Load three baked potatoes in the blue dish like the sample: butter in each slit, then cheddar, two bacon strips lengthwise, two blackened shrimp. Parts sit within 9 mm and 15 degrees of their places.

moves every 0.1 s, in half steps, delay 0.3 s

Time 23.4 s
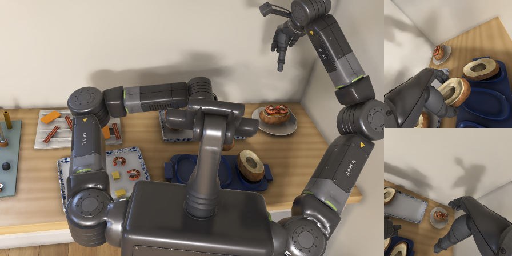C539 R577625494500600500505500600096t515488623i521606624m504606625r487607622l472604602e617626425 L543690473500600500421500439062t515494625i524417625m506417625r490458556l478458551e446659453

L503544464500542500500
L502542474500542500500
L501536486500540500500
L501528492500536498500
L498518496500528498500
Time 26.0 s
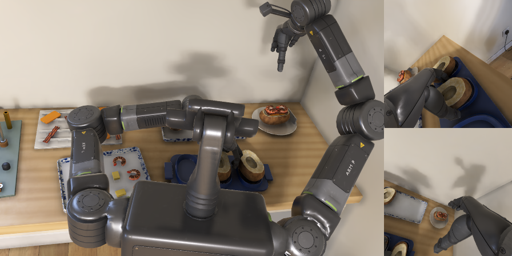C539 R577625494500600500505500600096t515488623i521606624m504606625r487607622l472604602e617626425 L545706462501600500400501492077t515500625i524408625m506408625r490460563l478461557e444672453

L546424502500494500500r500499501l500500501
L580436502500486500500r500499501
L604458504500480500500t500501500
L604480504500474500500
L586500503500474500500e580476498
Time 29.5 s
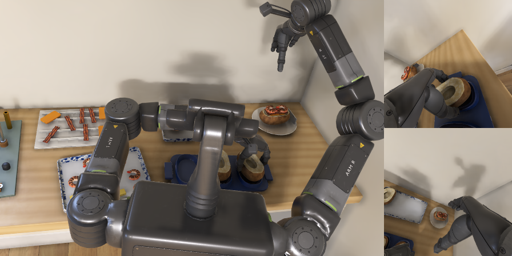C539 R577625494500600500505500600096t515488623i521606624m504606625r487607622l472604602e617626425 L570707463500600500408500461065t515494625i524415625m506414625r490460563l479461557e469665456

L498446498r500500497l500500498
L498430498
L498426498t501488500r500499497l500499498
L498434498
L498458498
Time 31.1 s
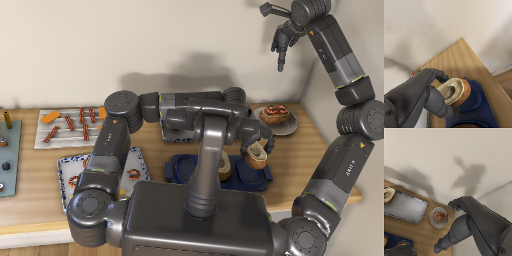C539 R577625494500600500505500600096t515488623i521606624m504606625r487607622l472604602e617626425 L570696463500600500404500471062t515493625i524417625m506416626r490458556l478458551e469662456

L498516498500516500500
hold
hold
hold
L496498498t500492500i500504500m500504499
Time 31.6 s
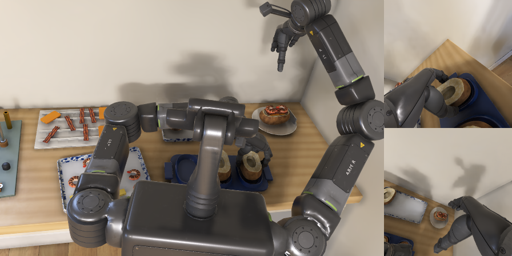C539 R577625494500600500505500600096t515488623i521606624m504606625r487607622l472604602e617626425 L570706464500600500400500492062t515493625i524417625m506416626r490458556l478458551e469668456

Lt500497500i500501500m500501500
Lt500501500i500499500m500499500
L498496498t500501500i500499500m500499500
Lt500502500i500498500m500498500
Lt500502500i500498500m500498500
Lt500505500i500493500m500493500r500501501l500501501
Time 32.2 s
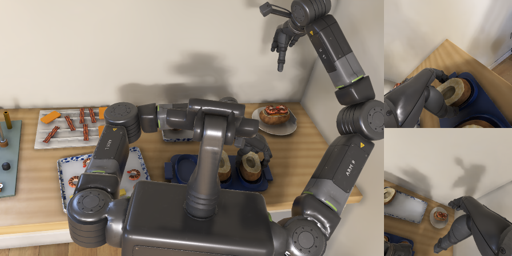C539 R577625494500600500505500600096t515488623i521606624m504606625r487607622l472604602e617626425 L570706464500600500400500492065t515495625i524416626m506415626r490458556l478458551e469668456

Lt500505500m500494500r501503503l501502504
Lt500503500r500501506l500501503
L498498498t500499500r500501505l501502505
L498496498t500497500l500500503
L498484498r500500502l500500503
L498466498t500499500r500500502l500500502
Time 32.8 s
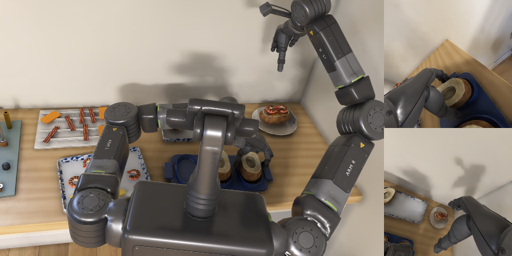C539 R577625494500600500505500600096t515488623i521606624m504606625r487607622l472604602e617626425 L570706464500600500400500492079t515501625i524408626m507408626r490460561l478459554e469668456

L492444503r500500502
L481432513t500504500i499496500m500497500r500500502
L457434535t500505500i499494500m500495500r500500502l501500501
L433446555500498500500
L414462571500496500500l501501501e442488499
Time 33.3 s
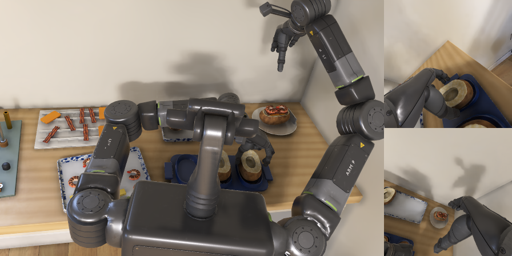C539 R577625494500600500505500600096t515488623i521606624m504606625r487607622l472604602e617626425 L570699464500600500400500492076t515499625i524408626m507407626r490460564l478460558e469664456

L408472577500494500500
L407480579500494500500
L410486577500494500500
L407490579500494500500
L407492579500494500500
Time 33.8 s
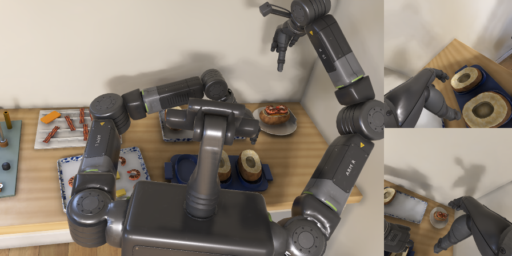C539 R577625494500600500505500600096t515488623i521606624m504606625r487607622l472604602e617626425 L553689478500600500401500489086t515504625i523402626m507403626r490460566l479461560e456662455

L405496579500494500500e462500493
L408500577500494502500
L405500579502494500500
L410502577500494500500
L412506575500494500500
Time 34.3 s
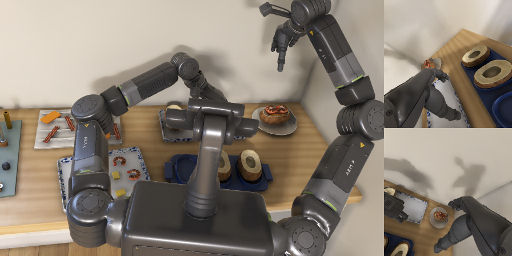C539 R577625494500600500505500600096t515488623i521606624m504606625r487607622l472604602e617626425 L532688497501600500401501485086t515504625i523402626m507403626r490460566l479461560e446663454

L421510566500494502500
L436512553502494502500
L453512538
L474508520502498500500
L489506509
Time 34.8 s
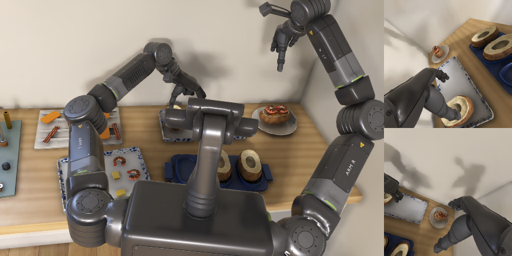C539 R577625494500600500505500600096t515488623i521606624m504606625r487607622l472604602e617626425 L512690515500600500402500480086t515504625i523402626m507403626r490460566l479461560e444664453

hold
hold
hold
hold
hold
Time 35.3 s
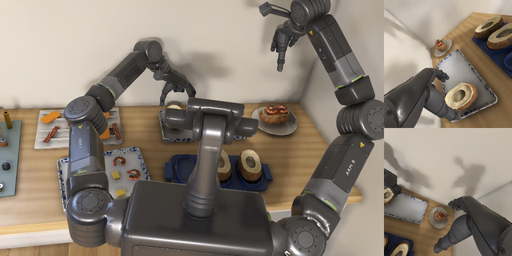C539 R577625494500600500505500600096t515488623i521606624m504606625r487607622l472604602e617626425 L507692519500600500402500478086t515504625i523402626m507403626r490460566l479461560e444664453

hold
L500498496
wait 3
L498524496498496500500
L498548494498492500500e484524497
L498566494e482532497
L498558496
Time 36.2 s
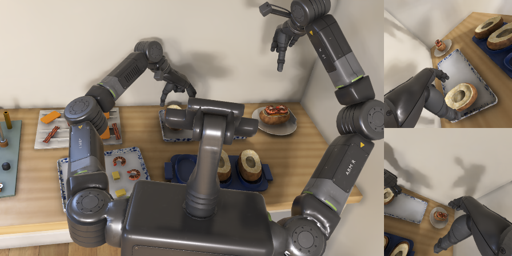C539 R577625494500600500505500600096t515488623i521606624m504606625r487607622l472604602e617626425 L507693519500600500403500478086t515504625i523402626m507403626r490460566l479461560e444665453

L500548498
L498534498
L500518498
hold
hold
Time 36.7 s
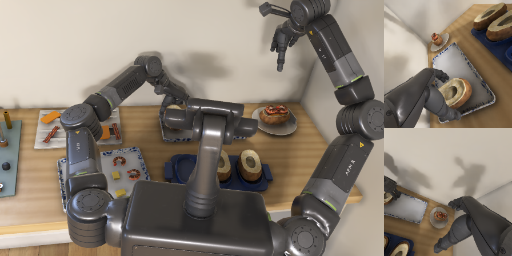C539 R577625494500600500505500600096t515488623i521606624m504606625r487607622l472604602e617626425 L507706519500600499403500475086t515504625i523402626m507403626r490460566l479461560e441672453

Lt500498500i500502500m500502500
Lt500496500i500504500m500504500
Lt500496500i500504500m500504500
Lt500496500i500504500m500505500
Lt500496500i500504500m500505500
Lt500496500i500504500m500505500
Lt500496500i501504500m500505500
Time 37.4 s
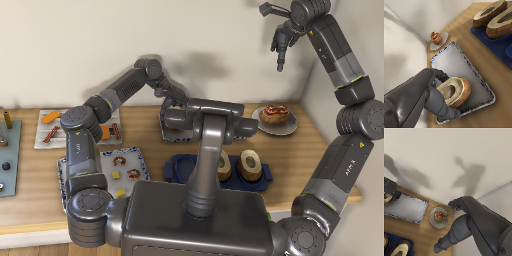C539 R577625494500600500505500600096t515488623i521606624m504606625r487607622l472604602e617626425 L507707519500600500403500475079t515500625i523406626m507406626r490460566l479461560e441672453

Lt500496500i501504500m500505500
Lt500501500i500504500m500500499
Li500504500m500499500
Lt500497500i500501500m500502500
Lt500491500i500502500m500505500r500499498l500499498
Lt500487500i499505500m500507499r500500497l500500497
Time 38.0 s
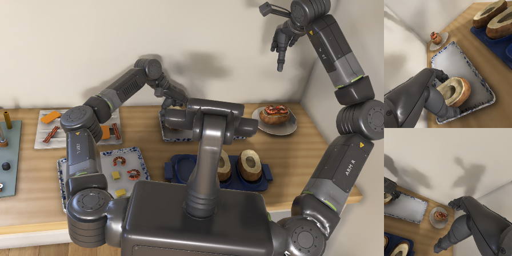C539 R577625494500600500505500600096t515488623i521606624m504606625r487607622l472604602e617626425 L507707519500600500403500475068t515496625i524413626m507413625r490460566l479461560e441672453

Lr500500497l501500497
L498496498t500488500i499507500m500507499r500500497l501500497
L498484498r500500497
L498468498r500500497l500500498
L500444498r500500497l500500498
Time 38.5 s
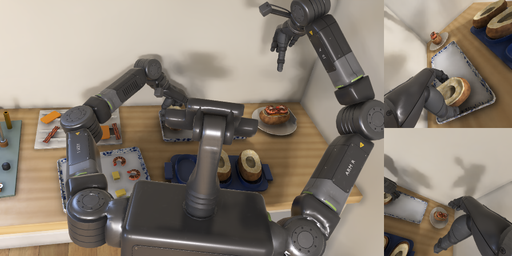C539 R577625494500600500505500600096t515488623i521606624m504606625r487607622l472604602e617626425 L507707519500600499403500475064t515493625i523414626m507414625r490460563l479461556e441672452

L500430496
L500426496r500499497l500499498
L500434496
L500458498
L500480498r500499499l500499499
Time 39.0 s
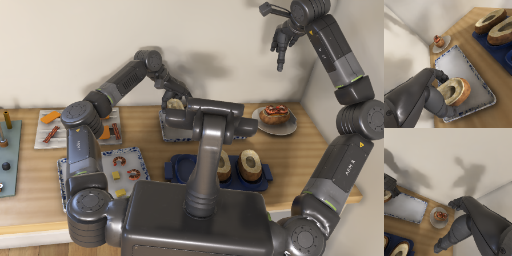C539 R577625494500600500505500600096t515488623i521606624m504606625r487607622l472604602e617626425 L507696519500600500403500475063t515493625i523416626m507415625r490460558l479460553e442667453

hold
hold
Li500505500r499499499l500499499
L501488490
L502476476500502500500e488488495
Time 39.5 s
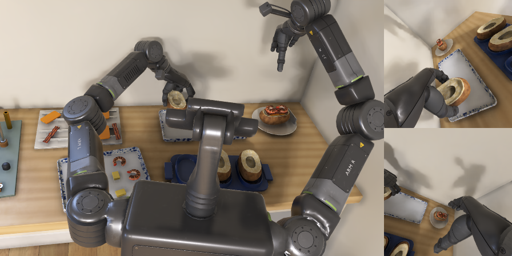C539 R577625494500600500505500600096t515488623i521606624m504606625r487607622l472604602e617626425 L507691519500600499403500475063t515493625i523416626m507415625r490459557l478459551e443664453

L508468452500504500500e475488492
L514470427500506500500e459494487
L520478403500508500500e449504482
L521486391500508500500e447506480
L523494383500508500500e451508480
L523504381500506500500e457510483
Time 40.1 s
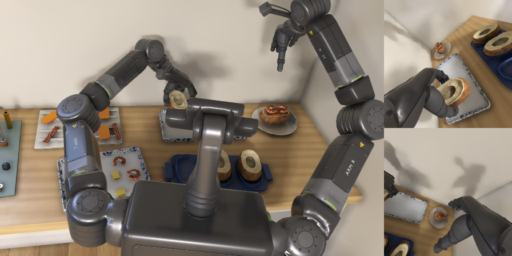C539 R577625494500600500505500600096t515488623i521606624m504606625r487607622l472604602e617626425 L509686509500600500403500478063t515493625i524416626m507415625r490458556l478458551e436663451

L525514384498506500500e463512483
L523520385498508500500
L523528389498508500500
L521540393500508500500
L519554407500506500500
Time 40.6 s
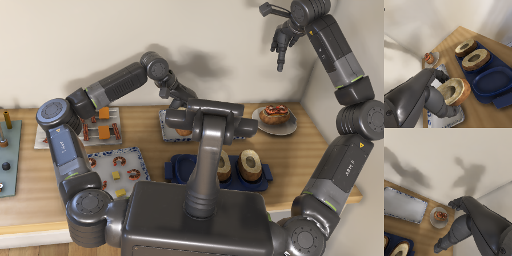C539 R577625494500600500505500600096t515488623i521606624m504606625r487607622l472604602e617626425 L515687483500600500401500483063t515493625i524416626m507415625r490458556l478458551e426665446

L516560427500508500500t502489500r500499500
L510560451e492528495
L504548472500506500500e492522495
L501534488500504498500e494516496
L500518494
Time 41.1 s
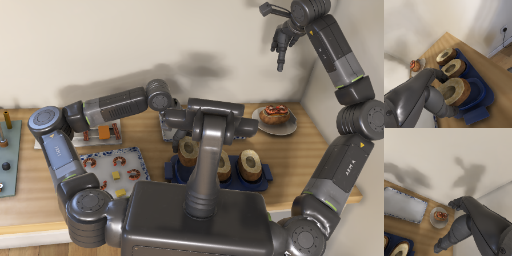C539 R577625494500600500505500600096t515488623i521606624m504606625r487607622l472604602e617626425 L519698463500600501401500488063t515493625i524416626m507415625r490458556l478458551e422670445

hold
Lt499490499m499505499
hold
hold
hold
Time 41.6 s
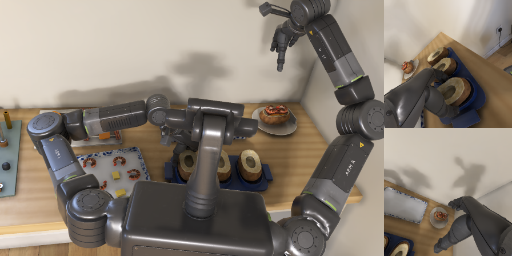C539 R577625494500600500505500600096t515488623i521606624m504606625r487607622l472604602e617626425 L520706459500600500400500491062t516493625i524416626m507415625r490457556l478458551e421673444

L500498498t500492500i500504500m500504500
Lt500497500i500501500m500501500
Lt500501500i500499500m500499500
Lt500501500i500499500m500499500
Lt500502500i500498500m500498500
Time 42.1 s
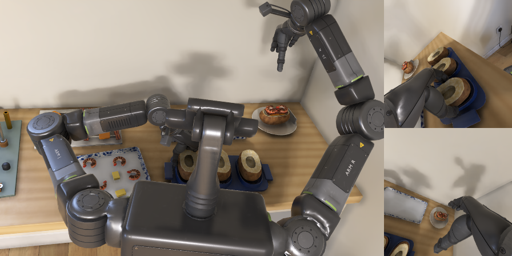C539 R577625494500600500505500600096t515488623i521606624m504606625r487607622l472604602e617626425 L520706459500600500400500491063t515493624i524415626m506415625r490457556l478458551e421674444

Lt500502500i500498500m500498500
Lt500505500i500495500m500495500r500501501l500501501
Li500495500m500495500r500503503
Lt500502500r500502506l501502505
Lr500501504l501501503
L498496498t500499500r500500503l501501505
L498484498r500500502l500501504
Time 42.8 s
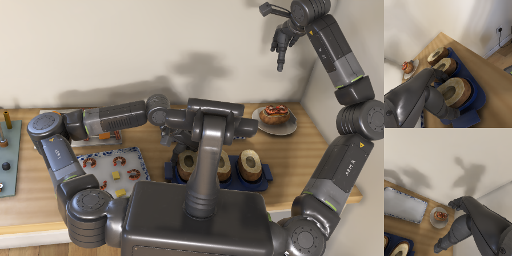C539 R577625494500600500505500600096t515488623i521606624m504606625r487607622l472604602e617626425 L520706459500600500400500491076t515499624i524409626m506408625r490460558l478459552e421673444

L498466498r500500502l500501504
L498442498r500500502l500500502
L496424496r500500502
L483404491r500500502
L467396485
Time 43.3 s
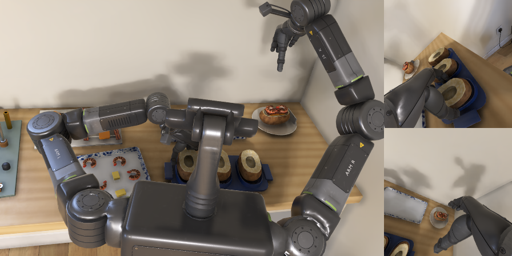C539 R577625494500600500505500600096t515488623i521606624m504606625r487607622l472604602e617626425 L520702459500600500400500491076t515499624i524408626m506408625r490460563l478461559e422671444

L446404478r500500501
L432424473e455466466
L432456473e451478462
L446480478e460494469
L467498485e476502480
